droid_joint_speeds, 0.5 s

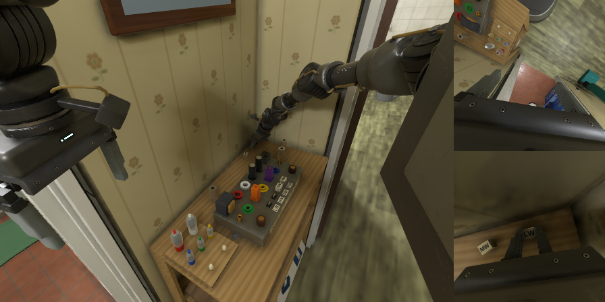R joints 55 60 -123 38 -3 17 -57, 478 -764 20, 43 -15 -89, -34 -94 0, 26. L joints 121 3 -111 79 -78 34 163, 558 62 453, 0 0 -100, 0 100 0, 110. Torso joints 876. Base. Camera 308 203 671, 26 -77 -58, -96 -28 -6

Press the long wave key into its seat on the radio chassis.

[0.60, 0.49, 0.10, 0.92, -0.57, -0.40, -0.38, 1.00, 0.00, 0.00, 0.00, 0.01, 0.00, 0.00, 0.01, 0.00, 0.001, 0.000, 0.000, 0.000]
